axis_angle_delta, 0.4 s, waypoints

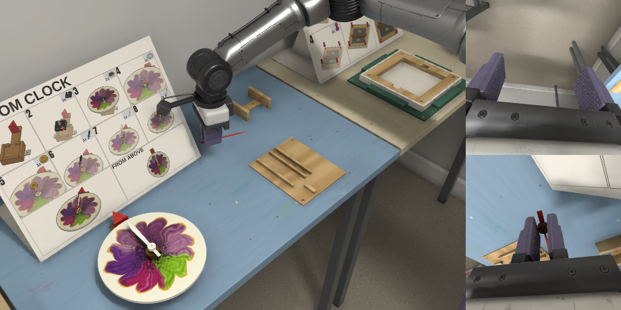R 350 -703 76, 0 0 -100, -36 -93 0, 14. L 447 -39 263, 0 0 -100, 0 -100 0, 94. Base. Camera 880 -57 798, -50 -54 -68, -74 68 1

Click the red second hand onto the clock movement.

right position: 8.4 5.0 1.1; rotation: 0.00 0.01 1.00 34.0; gripper: 0.0
left position: 0.0 0.0 0.0
base: 0.0 -0.1 0.0
